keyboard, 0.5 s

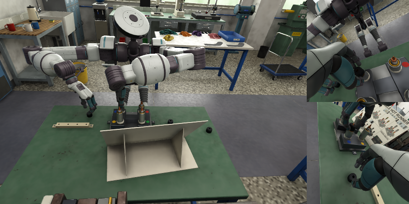R -350 652 813, 0 100 0, 81 0 -59, 39, tips 21 29 153, 34 88 155, 9 88 154. L -152 594 808, 1 100 -1, 25 -1 -97, 39, tips 21 -28 153, 34 -88 155, 9 -88 155. Base. Camera 717, 4 58 81, 100 -6 0

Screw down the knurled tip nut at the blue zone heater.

L> d2 q55 x1
